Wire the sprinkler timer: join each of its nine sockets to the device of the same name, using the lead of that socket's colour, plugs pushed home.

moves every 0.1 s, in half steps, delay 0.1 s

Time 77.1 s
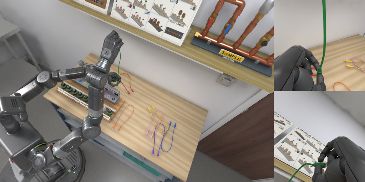C555 R488622408542518589508402516001t518534607i518557608m506545563r490543556l478542551e458707329 L488735423553574460435506425001t517466607i519444609m507457565r490459557l479460552e370723415

R488554483490490520500 L462446506513508487500
R482572478487486525500t500507496 L452428507516510484500e447472538
R481584475486484528500t500508495i501493496 L446418509520510483500m500499499r499499499l500499499
R481590475485484530500t501510494i502492495 L444412510521512480500
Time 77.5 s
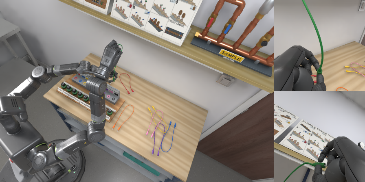C555 R486635405531530590521405524001t518534607i518557608m506545563r490543556l478542551e463715326 L481724425558573464432520430001t517466607i519444609m507456563r490458557l478459551e362719422

R481594475483486533500t501511494i502490495 L442412509521512480500
R481594475482488533500t501512493i502489493 L442412511521510480500
R481592475481488532500t501513493i502488493 L442412511523508480500e448478521
R481592475481488532500 L442412511522508478500e449478519
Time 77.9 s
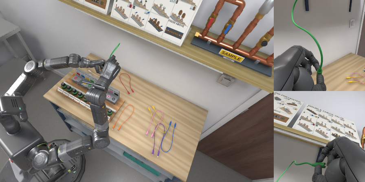C555 R482656399514545588539416536001t518535607i518557608m506545563r490543556l478542551e470727321 L470706427566569471431540439002t517466607i519444609m507455562r490458556l478458551e350714429

R479592475481490532500 L442412509522508478500
R473592482481492532500 L444414508521506480500
R465590490480492530500e511540477 L447410507523506480500
R455586498480494528500 L454410500523506480500
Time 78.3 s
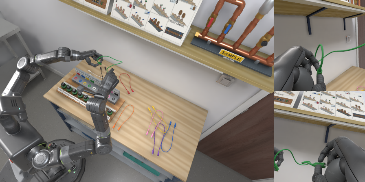C555 R477676395497557582554432549001t518535607i519557608m506545563r490543556l478542551e473737316 L459688429575563478436559451002t517466607i519444609m507455562r490458556l478458551e339710433

R447586505480496528500 L461408492524504477500e478480497
R441584511482496527500 L471404482523502475500e486474490
R437584514482496527500 L479404475526502477500e497474484
R435582515481498525500 L486402471526502477500
